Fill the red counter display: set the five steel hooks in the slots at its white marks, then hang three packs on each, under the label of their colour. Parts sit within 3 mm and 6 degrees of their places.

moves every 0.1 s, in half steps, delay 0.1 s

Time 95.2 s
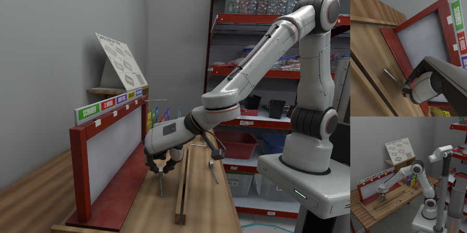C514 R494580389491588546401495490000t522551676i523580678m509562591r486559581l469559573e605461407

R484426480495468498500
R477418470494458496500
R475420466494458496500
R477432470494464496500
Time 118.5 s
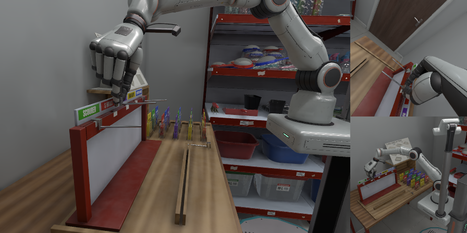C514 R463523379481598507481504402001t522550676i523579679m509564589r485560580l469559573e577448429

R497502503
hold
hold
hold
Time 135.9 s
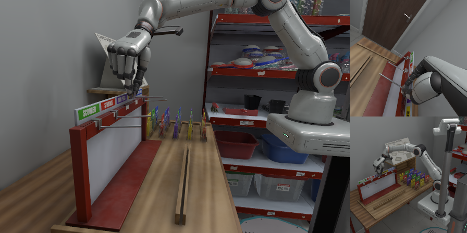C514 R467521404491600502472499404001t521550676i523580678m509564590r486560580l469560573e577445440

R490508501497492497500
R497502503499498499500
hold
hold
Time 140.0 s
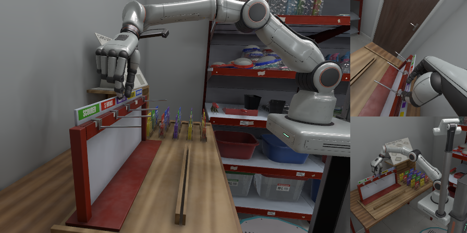C514 R462522400496600496480495402014t521541677i522592678m509562605r486557593l470555584e569456440

R499512484494500500500i500499500m499500500
R500520494
R501518501
R501514501
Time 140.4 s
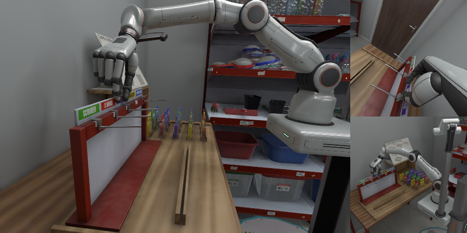C514 R462526397496600493481493402014t521541677i522591678m508562605r486557593l470555584e568457440

R503508503i500501500
R503504503
Rm499500500
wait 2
R503494500t500496500i499505500m499500500
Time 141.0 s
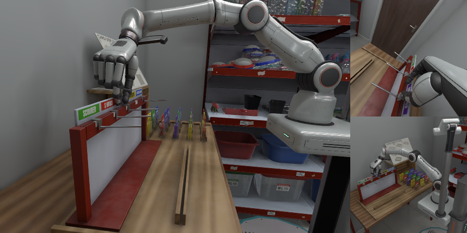C514 R462527397496600493480493402013t521542677i523591678m508562605r486557593l470555584e568457440

R504484502500502500500t501489499i499512499
R509472508500510500500t501484500i499519499m498500500
R516464515500522500500t500483500i499525499
R524468530500538500500t500486500i499523498
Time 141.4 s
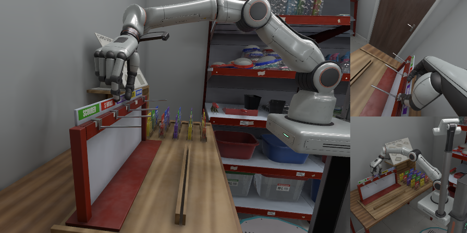C514 R464522400496600494468493405042t521524677i522614677m506562605r486557593l470555584e573451440

R533478546501548499500i500511500
R540486563501554499500t500496500i501499501
R543492575500556500500i501493502m501500500
R543498585501558499500i500493501
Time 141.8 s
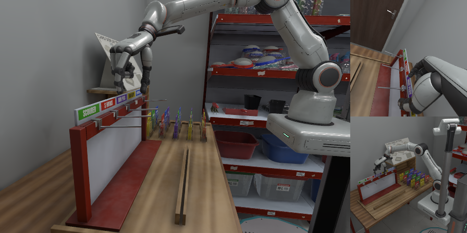C514 R472520414495600495432493427050t521518677i523617678m506562605r486557593l470555584e591433443

R542502586500558497500m501500500
R538506584500558497500m501500500
R536508586503558497500
R533510588503560497500
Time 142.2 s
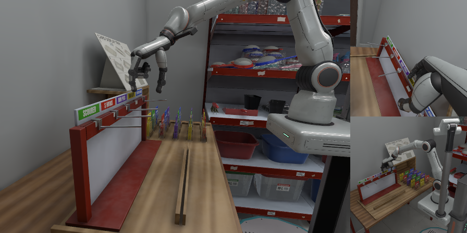C514 R479521431495600496409494460049t521518677i522615678m507562605r486557593l470555584e606425445

R531512585503556497500i499500500m502500500
R525514579503552497500
R524512575503550497500
R521512572503546497500
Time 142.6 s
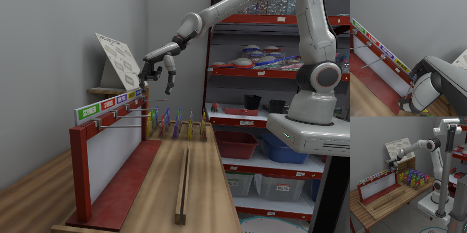C514 R485524449496600496400496500049t521518677i521615678m509562605r486557593l470555584e614422446

R519514569503544497500
R517516570503546497500
R514516570501546499500
R513516572503546500500
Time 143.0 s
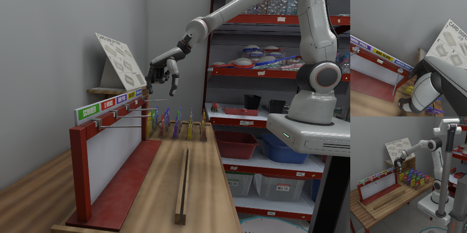C514 R488528464495600496406497534049t521518677i521615678m509562605r486557593l470555584e616421446

R514520576503548497500
R512522583503554497500
R511526590501558499500
R509528591501560499500
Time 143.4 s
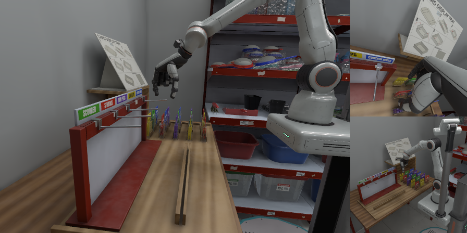C514 R491533481495600496427499568049t521518677i521615678m509562605r486557593l470555584e612423448

R506530591501560499500
R505532590503558497500
R504536588504560499500
R501538582503560500500
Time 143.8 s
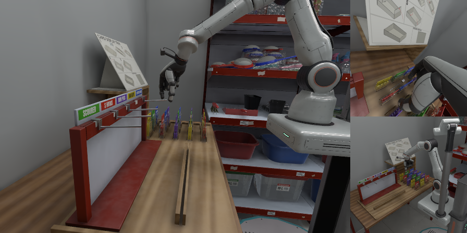C514 R492540501494600497465500594049t521518677i521615678m509562605r486557593l470555584e600428452

R499540574503556500500
R498542561503552500500
R498538542503544500500
R499528520503528500500
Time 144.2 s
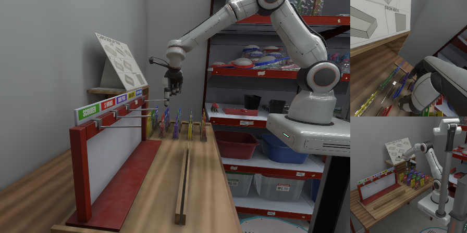C514 R491549514492600499503501600049t521518677i521615678m509562605r486557593l470555584e588437457

R500518508501514499500
hold
hold
hold
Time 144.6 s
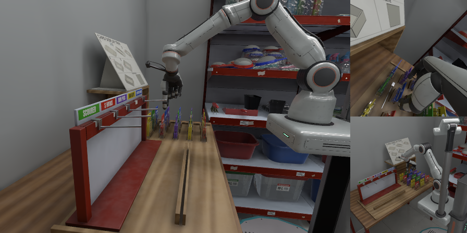C514 R491552515493600500509501600049t521518677i521615678m509562605r486557593l470555584e585440458

R504508499
R506520497
R506530497
R504532499501500501500
R504528499
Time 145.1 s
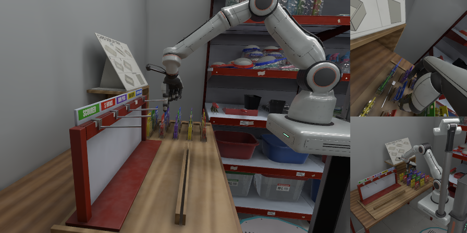C514 R492557515493600500509500600049t521518677i521615678m509562605r486557593l470555584e583441458

R503520500
hold
R503500500
hold
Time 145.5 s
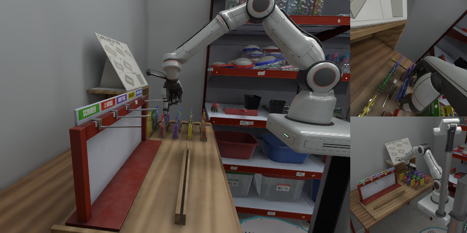C514 R492561515493600501509500600049t521518677i521615678m509562605r486557593l470555584e582442459

hold
Rt500503500i500497500
Rt500505500i500495500
Ri500495500
Rt500504500i500495500
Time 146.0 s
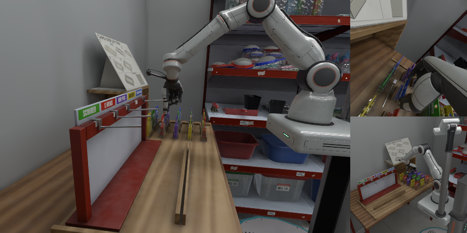C514 R492561515493600501509500600043t521522677i521611678m509562605r486557593l470555584e582442458

Rt500501500i500499500
Rt500505499i500495499m500500498r500500499l500500499
Rt501509499i501492499m500499495r500500496l500500496
Rt500510499i501490499l501500496
Rt500510499i501490499m500500495r500500496l501501496
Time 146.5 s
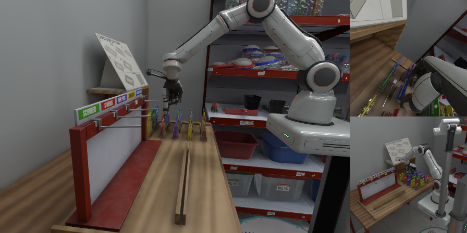C514 R492561515493600501509500600040t522524676i522609678m509561601r486557590l470556581e582442458

Rt500510499i501490499m500500495r500500496l501501496
Ri501490499r500500496
R501490499t503510499m500500496r500501496l500501497
R501480499t501509499i500491499m500500496r499501496l500501497
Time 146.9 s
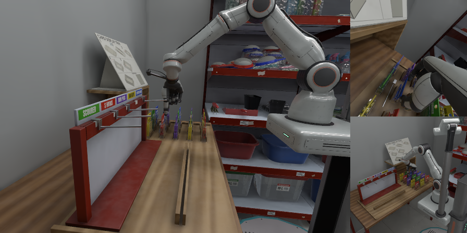C514 R492560515493600501509500600027t521532675i522600677m509561596r487557586l470557577e583442458

R500462500t501506500i500493500m500500496r499501496l500501497
R500446500t500506500m500501496r499501496l500501497
R506434497t500505500i500495500m500501497
R512428492t500506499i500495499m500502498r500502498l500501498
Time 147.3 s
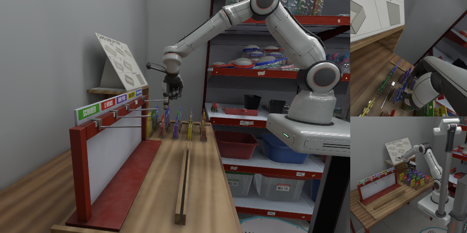C514 R492549515492600501509500600017t522539675i522593677m509562591r486558581l469558573e587438457

R516442488t500498501i499502501m500500515r500499513l501497511
R510472493t500500501i499500501
R504494499
Rt500503501i500497501l500500503
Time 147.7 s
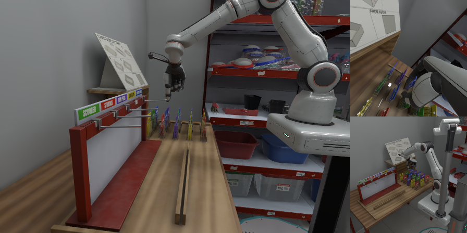C514 R494542513493600501509500600016t522540676i521592678m509562605r486557593l470555584e591435456

Rt500503500i500496500
Rt500504500i501495500
Rt500504500i501494500
Ri501495500
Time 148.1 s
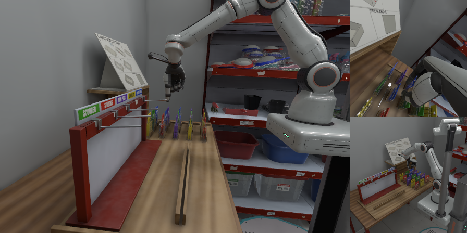C514 R494542513493600501509500600009t522544676i522587678m509562606r486557594l470555585e591435456

Rt500503500i500495500
Rt499504500i500494500
Ri500495500
Rt500504500i501494500
